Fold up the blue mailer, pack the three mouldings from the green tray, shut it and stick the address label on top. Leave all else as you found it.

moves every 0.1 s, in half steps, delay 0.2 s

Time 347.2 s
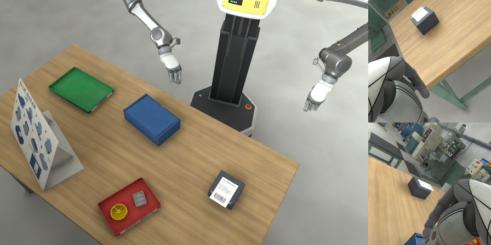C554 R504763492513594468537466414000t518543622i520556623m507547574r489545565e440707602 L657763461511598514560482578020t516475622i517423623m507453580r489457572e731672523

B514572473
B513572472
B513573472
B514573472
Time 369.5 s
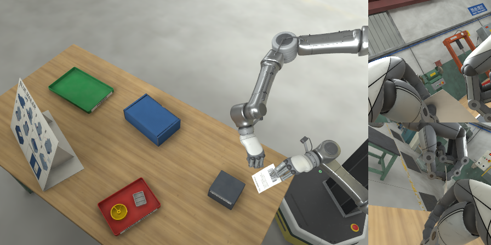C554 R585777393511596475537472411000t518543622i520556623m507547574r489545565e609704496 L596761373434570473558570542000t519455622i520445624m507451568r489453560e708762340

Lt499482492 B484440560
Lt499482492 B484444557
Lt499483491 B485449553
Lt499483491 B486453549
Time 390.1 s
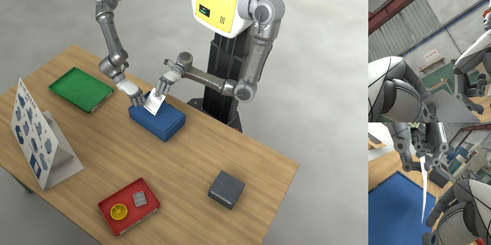C554 R453784480521596483575473439004t517535622i520563624m507547580r489543572e411704579 L475769476460569440525571566000t519456621i520444622m507452567r489453560e582770494

Ri500497500 Lt501484493
Rt500498500i500497500 Lt501484493i503515490
Rt500499500i500496500 L506500498t501484493
Rt500502499i500497498r500500499 Lt501484493
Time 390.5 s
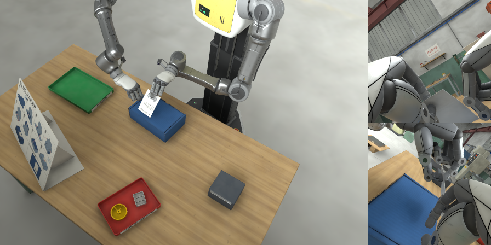C554 R451783484522596483575473440005t517533622i520560624m507547580r489543572e410703583 L471768474463570440524570567000t519456621i520444622m507452567r489453560e578769494

Rt503514495i502487492m500500497r500500497 Lt501484493
R500500500t505524491i504480485m500500496 Lt501484493
Rt505525489i505479484r500500497 Lt501484493
R502500499t504519492i504484489m500500497r500500497 Lt501485493
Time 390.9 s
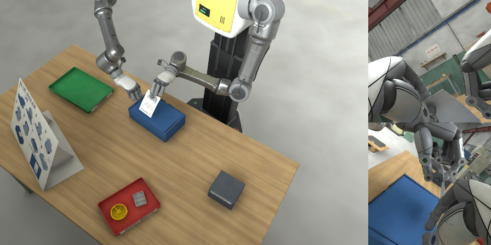C554 R451783484522596483575473440000t518540619i521551619m507547578r489543569e410703583 L471769474463570440524570567000t519455621i521444622m507452567r489453560e578769494

Rt503513496i503489493m500500497r500500497 Lt501485493
Rt501507498i501494496m500500497r500500497 Lt501485493
Rt500501500i501499499m500500497r500501497 Lt501484493
Rt499494503i499507504m499500506r500500506 L503504500t501484493
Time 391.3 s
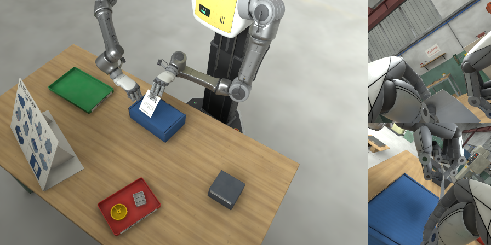C554 R451783483522596483575473440000t518541620i521552620m507547574r489544566e410704582 L472769474463570440524570567000t519455621i521444622m507452567r489453560e578769494

Rt499496502i498507504 L503518500t501485493
L504530502t501485493
Rt500501501 L504532502t501485493
R508498494 L508530507t501485493
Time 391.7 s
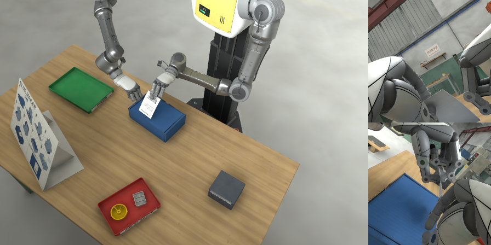C554 R451783484522596483575473440000t517537622i520559624m506547579r489543571e410704582 L472772474463570439524570567000t519455621i521444622m507452567r489453560e579770495

R521496481t501503500 L515526516498500501500t501485493
R531494471t501504500i499504500 L520526523t501484493
R531494469t501504500 L520526523t501484493
R530494467t500504500 L517528519t501484493
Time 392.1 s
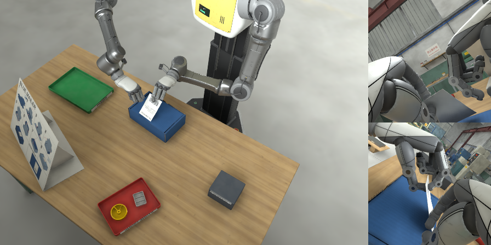C554 R454783480522596483575473440000t518540622i520560624m506547580r489544572e411704579 L474779477462570439523571566000t519455621i521444622m507452567r489453560e582771497

R531496469t500502500i499503500e508498464 L515532516t502484493e506504505
R536504468t502508496i502493495m500500499r500500498e511502459 L512526513t502484493e504502502
R542522463t500501500i500503500m500500501r500500499e519518455 Lt502485493
R541538469t500502501i500500501e524532459 Lt502485493
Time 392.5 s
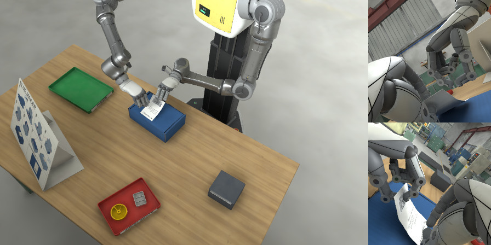C554 R461783473522596484575473440000t519544622i519562623m506547580r489544571e413704571 L477785480462570439523571566000t519455622i521444622m507452567r489453560e584771499

R523540485t500500502m500500501r500500501e520534477 Lt502485493
R506536498i499500501e515530493 L501498502t502484493
R502530503i500499500e512526499 Lt502484493
R502520503i500498500e509518498 Lt502485493
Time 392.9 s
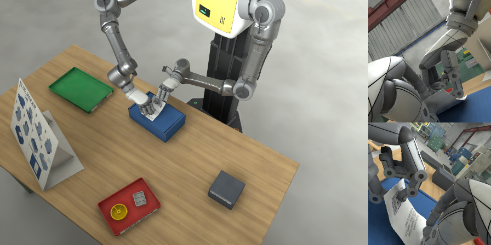C554 R466792468522596484575473440000t519546623i519563624m506547581r489544571e417710565 L477786480462570439523571567000t519455622i521444622m507452567r489453560e584772499

Lt502484492
Lt502484492
Ri500498499 Lt502484492
Lt502484492
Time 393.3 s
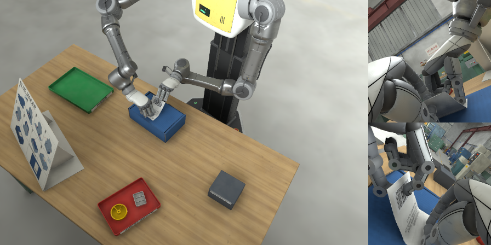C554 R466793468522596483575473440000t519549621i519563624m507547580r489544571e417712565 L477786481463570439524571566000t519455622i521444622m507452567r489453560e584771499

Lt502484492
Ri500498500 Lt502484492
Lt502484492
Lt502484492
R503500500i500497499 Lt502484492
R501486502i500496499 Lt502484492
R498478501 Lt502484492
Ri501496499 Lt502484492
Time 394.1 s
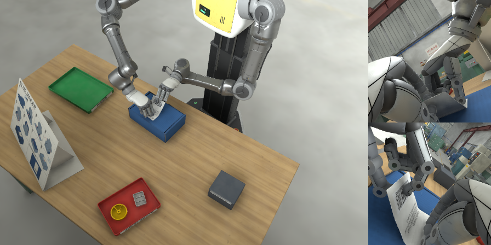C554 R466793468521596484576473440000t519547622i519561624m507547580r489544571e417711565 L477786481463570439523571567000t519455622i521444622m507452567r489453560e584771499

R504492502t502509496i502492495m500500499r500500499 Lt502484492
Rt504519490i504482488m500500497r500500497 Lt502484492
Rt506527484i506475481m500500496 Lt502484492
R502502499r500500497 Lt502484492
